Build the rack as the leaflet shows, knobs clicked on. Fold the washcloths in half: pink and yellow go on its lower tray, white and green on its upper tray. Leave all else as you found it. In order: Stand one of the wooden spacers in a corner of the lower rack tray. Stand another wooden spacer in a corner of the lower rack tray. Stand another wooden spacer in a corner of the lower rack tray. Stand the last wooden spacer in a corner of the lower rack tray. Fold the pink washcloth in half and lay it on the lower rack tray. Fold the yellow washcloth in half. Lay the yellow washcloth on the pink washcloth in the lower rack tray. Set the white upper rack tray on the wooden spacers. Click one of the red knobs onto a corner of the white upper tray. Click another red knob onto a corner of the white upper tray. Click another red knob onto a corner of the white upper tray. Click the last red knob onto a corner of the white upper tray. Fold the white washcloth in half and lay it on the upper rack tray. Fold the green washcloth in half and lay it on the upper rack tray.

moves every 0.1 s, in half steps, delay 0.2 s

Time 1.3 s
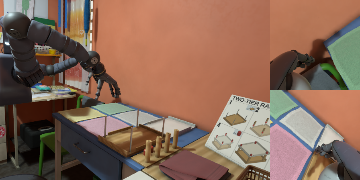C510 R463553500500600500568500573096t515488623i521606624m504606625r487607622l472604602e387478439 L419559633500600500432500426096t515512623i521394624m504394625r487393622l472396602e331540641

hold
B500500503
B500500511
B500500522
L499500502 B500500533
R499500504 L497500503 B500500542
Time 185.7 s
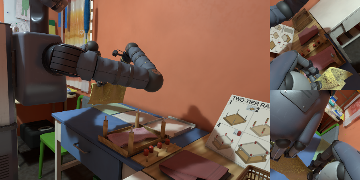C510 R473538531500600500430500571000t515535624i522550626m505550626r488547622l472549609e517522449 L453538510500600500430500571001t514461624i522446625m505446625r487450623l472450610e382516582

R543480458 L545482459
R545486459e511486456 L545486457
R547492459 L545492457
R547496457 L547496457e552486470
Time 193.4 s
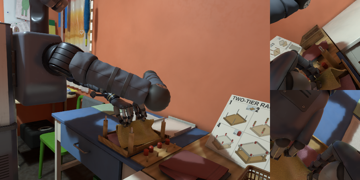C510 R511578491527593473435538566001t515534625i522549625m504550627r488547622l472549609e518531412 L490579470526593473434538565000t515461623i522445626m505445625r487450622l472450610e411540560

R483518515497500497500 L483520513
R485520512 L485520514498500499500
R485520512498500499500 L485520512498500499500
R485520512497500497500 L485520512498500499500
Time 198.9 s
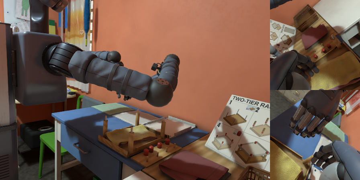C510 R520551494500600500430500571035t514522624i521572625m504572625r487573622l472574609e519526408 L485551495500600500429500571035t515479624i521428626m504428625r487427622l472425609e412507569

B548500501
B553500501
B553500501
B549500501
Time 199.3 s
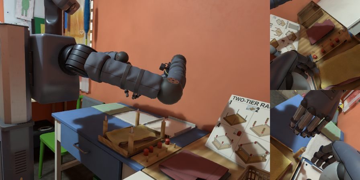C510 R532551507500600500430500571035t515522624i521572625m504572625r487573622l472574609e529526418 L498551508500600500429500570035t515479624i521428626m504428625r487427622l472425609e422507579

B539500500
B525500500
hold
hold
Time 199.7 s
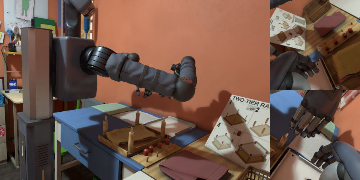C510 R545551520500600499429500571035t514522624i521572625m504572625r487573622l472574609e544526433 L511552521499600499429500570035t515479624i521428626m504428625r487427622l472425609e437507594

hold
hold
hold
hold
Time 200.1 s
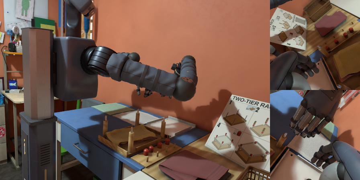C510 R546550521500600500429500571035t515522624i521572625m504572625r487573622l472574609e546526435 L512551522500600500429500570035t515479624i521428626m504428625r487427622l472425609e439507595

hold
hold
hold
hold
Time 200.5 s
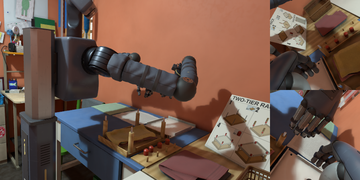C510 R547551521500600499429500571035t515522624i521572625m504572625r487573622l472574609e546526435 L513551523499600500429500570035t515479624i521428626m504428625r487427622l472425609e439507595

R508504500 L506504509
R514508498t501501500i500499500 L512508515t500499500m500501500r500501500l500501500
R526514497 L522516529
R538522496r500499500l500499500 L533522541i500501500m500499500
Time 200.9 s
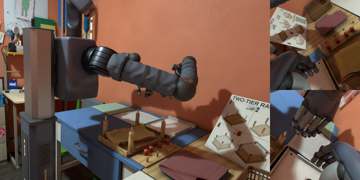C510 R548551521500600500429500571035t515522624i521572625m504572625r487573622l472574609e546526435 L513552524500600500429500570035t515479624i521428626m504428625r487427622l472425609e439507595

R544524495i500499500m500499500 L539524548t500499500m500501500
R544524495m500499500r500498500 L540524550m499500500r500501500l500501500
R544524495t500505500i500497500 L537524548t500495499i500503499m500502500
R544524495t500501500i500499500m500498500l500499500 L537524546t500499500i500501500m500502500r500502500l500502500
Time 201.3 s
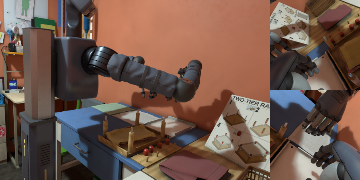C510 R556556520500600500429500571034t515523624i521571625m504572625r487572622l472574609e546527436 L521557533499600499429500570034t515478624i521429625m504428625r487428622l472426609e439511595

R547528496t500504500i500497500 L537526546501502498500t500496500i500502500m500501500e512516489
R547534496t499500500i500499500m499500500r500499500l500499500 L536530544t500501500i500499500e512514489
R540544496t500499500i500501500m500499500 L533540539i500501500m500501500e513518486
R532552496i500501500 L529548534i500499500
